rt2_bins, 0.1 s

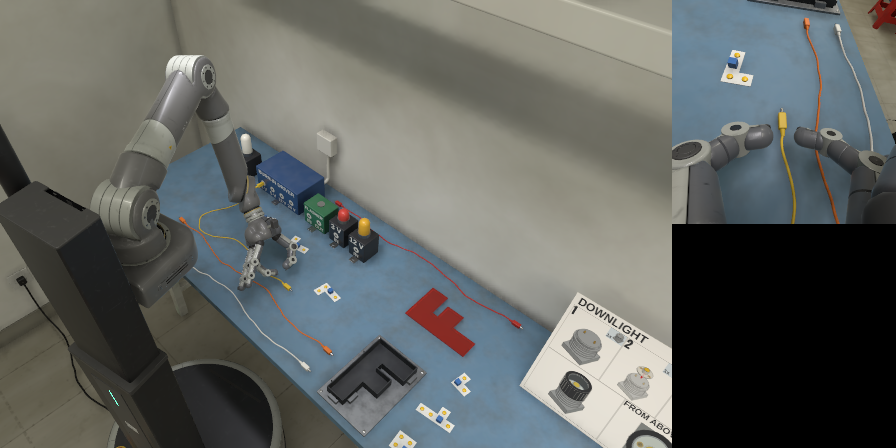R 384 -143 50, -30 -70 -65, -95 30 12, 21, tips 0 -24 157, 30 125 156, 0 21 160, -30 125 157. Base. Camera -423 -861 1324, 59 38 -71, 54 -84 -1

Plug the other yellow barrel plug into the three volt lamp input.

0 127 127 126 128 128 128 219 128 128 128 128 128 128 128 128 128 128 128 128 128 128 128
